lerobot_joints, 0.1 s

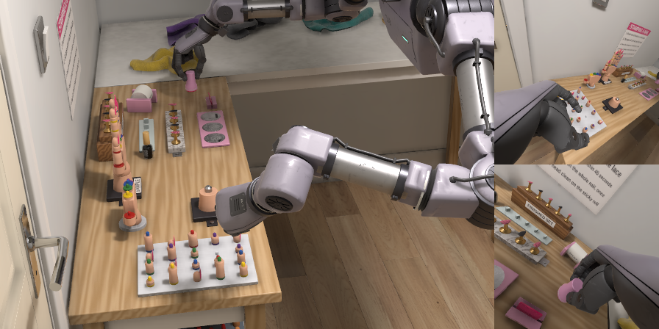R joints 4 57 85 60 -52 -5, 492 -613 79, 3 -1 -100, 100 -1 3, 17, tips 15 28 124, 22 61 125, 5 60 125, -12 43 55, -28 40 51. L joints 3 58 114 95 -68 23, 440 311 181, -29 -67 -69, -96 25 16, 23, tips 15 -20 125, 23 -73 125, 5 -43 74, -11 -40 66, -27 -38 59. Torso joints 489. Base. Camera 565 1565 949, -9 -88 -47, -99 13 -5
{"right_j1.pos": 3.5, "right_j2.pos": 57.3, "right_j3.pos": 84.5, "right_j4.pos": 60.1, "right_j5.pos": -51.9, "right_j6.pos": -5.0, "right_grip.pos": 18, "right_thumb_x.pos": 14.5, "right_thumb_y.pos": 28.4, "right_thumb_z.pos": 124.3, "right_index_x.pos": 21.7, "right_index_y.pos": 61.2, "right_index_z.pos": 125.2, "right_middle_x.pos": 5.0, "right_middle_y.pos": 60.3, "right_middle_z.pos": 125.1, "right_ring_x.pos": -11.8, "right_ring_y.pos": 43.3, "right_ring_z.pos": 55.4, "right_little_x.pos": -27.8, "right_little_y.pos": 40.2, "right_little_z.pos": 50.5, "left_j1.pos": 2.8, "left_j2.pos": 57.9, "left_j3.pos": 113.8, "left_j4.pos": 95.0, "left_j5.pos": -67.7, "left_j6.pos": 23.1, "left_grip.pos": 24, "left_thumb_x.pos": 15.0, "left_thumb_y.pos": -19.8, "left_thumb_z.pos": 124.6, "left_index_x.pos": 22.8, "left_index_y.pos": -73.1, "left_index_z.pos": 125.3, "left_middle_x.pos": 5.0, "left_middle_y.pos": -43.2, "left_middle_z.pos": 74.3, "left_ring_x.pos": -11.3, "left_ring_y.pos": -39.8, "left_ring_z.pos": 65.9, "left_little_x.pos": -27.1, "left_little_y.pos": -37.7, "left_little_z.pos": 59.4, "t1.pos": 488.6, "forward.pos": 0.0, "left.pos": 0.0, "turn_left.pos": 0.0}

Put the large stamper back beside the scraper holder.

{"right_j1.pos": 0.8, "right_j2.pos": 56.3, "right_j3.pos": 83.1, "right_j4.pos": 60.7, "right_j5.pos": -48.5, "right_j6.pos": -6.8, "right_grip.pos": 3, "right_thumb_x.pos": 19.0, "right_thumb_y.pos": 59.5, "right_thumb_z.pos": 112.3, "right_index_x.pos": 19.8, "right_index_y.pos": 41.2, "right_index_z.pos": 116.9, "right_middle_x.pos": 5.0, "right_middle_y.pos": 48.4, "right_middle_z.pos": 119.4, "right_ring_x.pos": -11.6, "right_ring_y.pos": 43.4, "right_ring_z.pos": 55.4, "right_little_x.pos": -27.4, "right_little_y.pos": 39.7, "right_little_z.pos": 51.0, "left_j1.pos": 2.8, "left_j2.pos": 57.8, "left_j3.pos": 113.8, "left_j4.pos": 94.9, "left_j5.pos": -67.8, "left_j6.pos": 23.1, "left_grip.pos": 25, "left_thumb_x.pos": 14.3, "left_thumb_y.pos": -19.6, "left_thumb_z.pos": 123.8, "left_index_x.pos": 22.8, "left_index_y.pos": -73.5, "left_index_z.pos": 125.3, "left_middle_x.pos": 5.0, "left_middle_y.pos": -43.2, "left_middle_z.pos": 74.4, "left_ring_x.pos": -11.3, "left_ring_y.pos": -39.8, "left_ring_z.pos": 66.0, "left_little_x.pos": -27.4, "left_little_y.pos": -37.6, "left_little_z.pos": 59.1, "t1.pos": 488.6, "forward.pos": 0.0, "left.pos": -0.1, "turn_left.pos": 0.0}
